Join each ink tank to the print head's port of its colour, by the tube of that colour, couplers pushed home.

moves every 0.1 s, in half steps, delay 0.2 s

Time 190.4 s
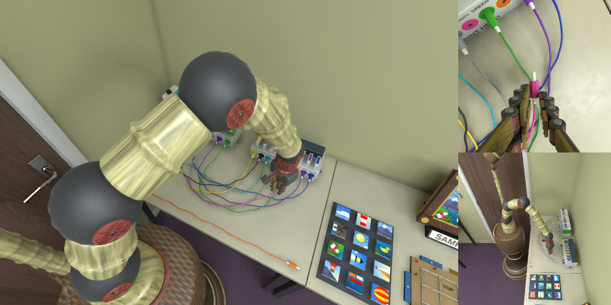C553 R554701356508600506562500421013e497550311

R509498561502464499500
R508502559503464501500
R509508556503464501500
R512518553502464499500
R510524542502474499500
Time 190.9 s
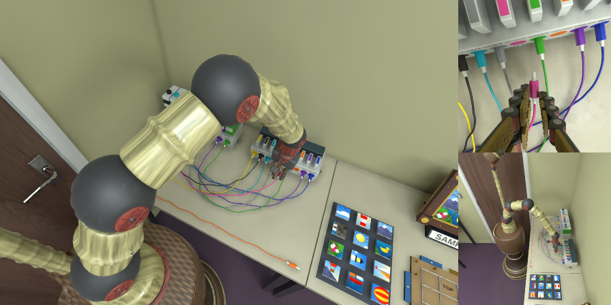C553 R558703374504600508586500450013e500556319

R506522529502488499500
R503514514
hold
hold
hold
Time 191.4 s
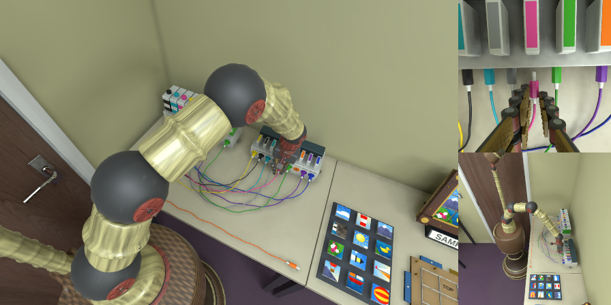C553 R560707380504600509591500457013e503562324

hold
R499498503
R501496506
R503496510
R504494512
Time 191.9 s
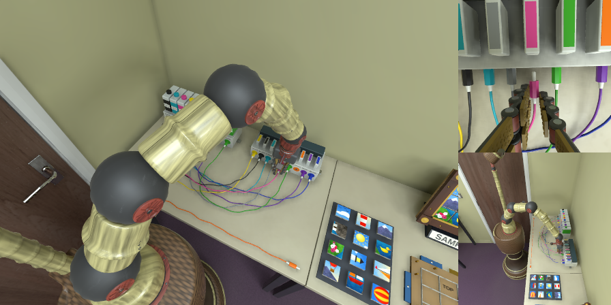C553 R560707380504600509590500457013e503563324

R505494513
R506496515
R508494520502502499500
R513492529505502497500
R517490536508500494500
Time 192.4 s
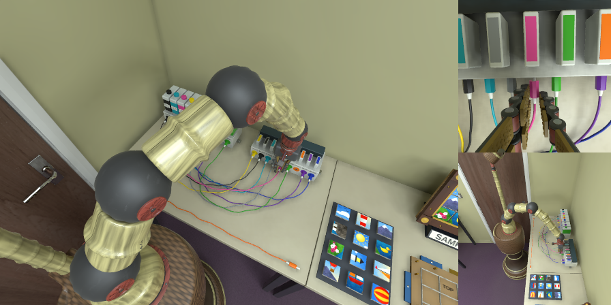C553 R561707383503600508590501457013e504565326

R519488542510500493500
R520486544
R518486538511498494500
R513488525511500494500
R506492511504500495500
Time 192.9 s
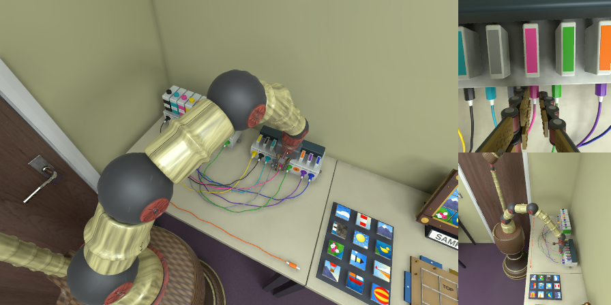C553 R562707385503600508590501457013e505567328

R501494502503500496500
R495496496502500499500
R495496496502500499500
hold
hold
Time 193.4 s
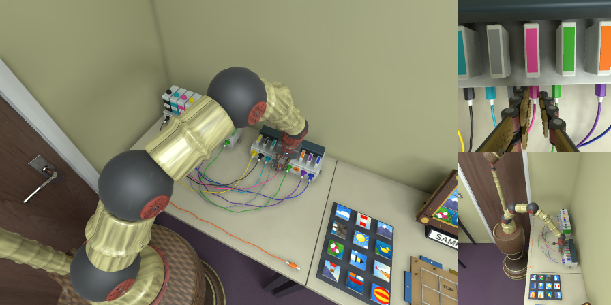C553 R562707385504600508590500457013e504565327

R495496496502500499511
hold
R495496496
hold
hold
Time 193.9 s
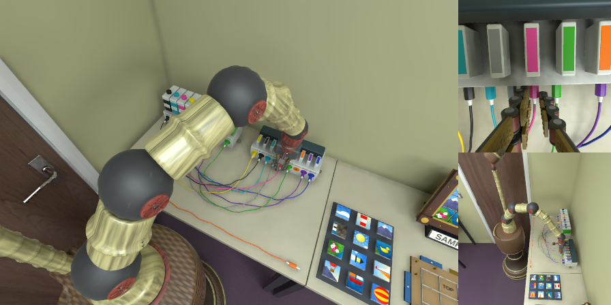C553 R562707385504600508590500457014e504565327

hold
R491484496
R482464487500498500500
R460448480500492500500
R434448478500482500500
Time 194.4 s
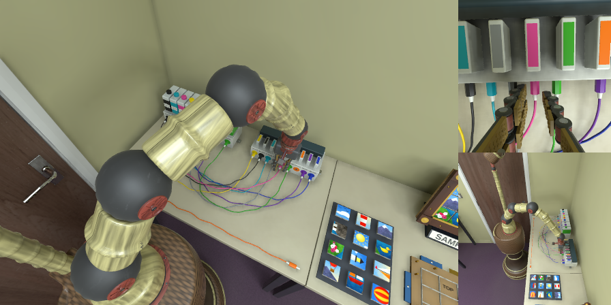C553 R560704383504600509591500458024e502562325

R412460483500476500500
R400478489500474500500
R393492493498472501500
R393498494498472501500
R393498494499474503500
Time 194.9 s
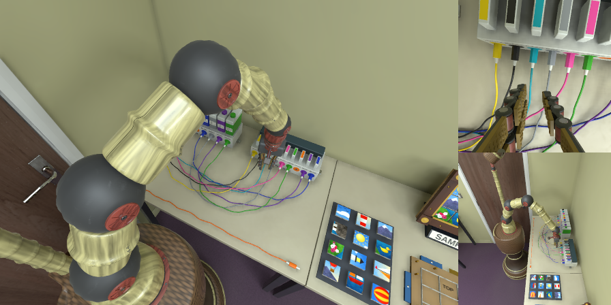C553 R538696379503600509597499477024e488549320

R393498494501474502500
R393498493501472502500
R391498494499472503500
R393498494499472503500
R393498494501472502500
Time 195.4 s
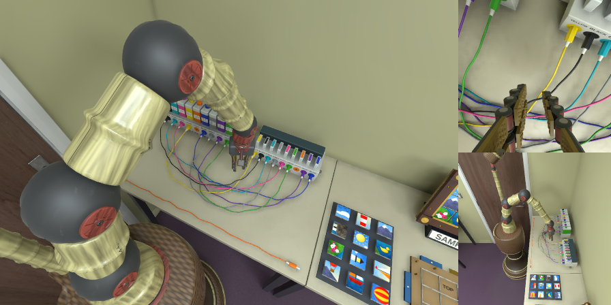C553 R506697377500600509600500505024e474543319

R393498494501474502500
R393498493501474502500
R393498494501472502500
R395498494499472503500
R395498494499472503500
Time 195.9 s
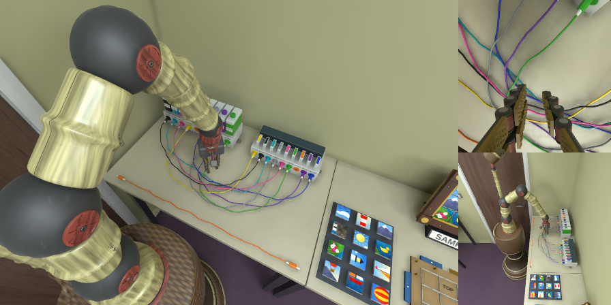C553 R480697376498600509596499527024e461539317

R395498494501472502500
R395498494501472502500
R393496494499474503500
R393496494499474503500
R393498494502472504500
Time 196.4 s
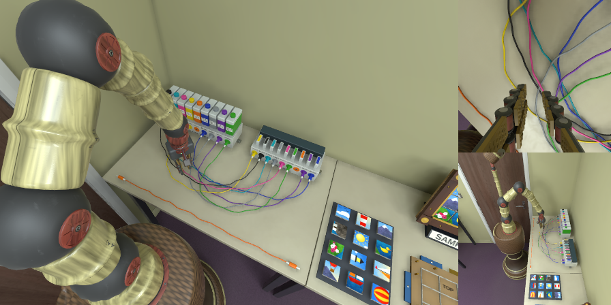C553 R449697374496600508585499553024e447537317

R393498494502472504500
R395496494499472503500
R395496494499472503500
R393498494501472502500
R393500494501474502500
